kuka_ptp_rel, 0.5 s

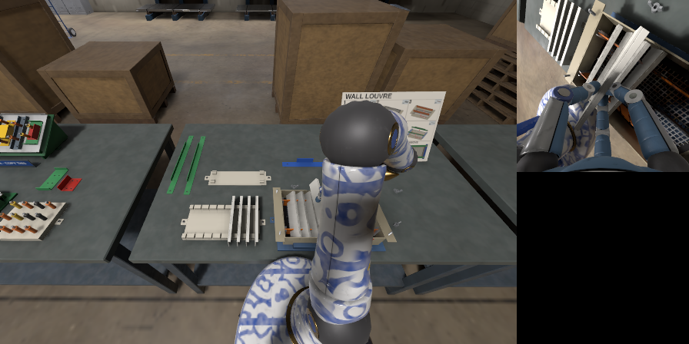R joints -15 28 -59 119 48 84 21, 380 -62 990, 0 60 -80, 0 -80 -60, 0, tips 0 -12 146, 5 3 147, -6 3 146. Torso joints 525. Base. Head 0 49. Camera 19 151 1547, 66 0 -75, 0 -100 0

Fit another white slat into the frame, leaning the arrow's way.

PTP_REL {A1 21.10, A2 15.10, A3 6.62, A4 -14.18, A5 2.37, A6 13.27, A7 -11.44}
GRIP(1.6)
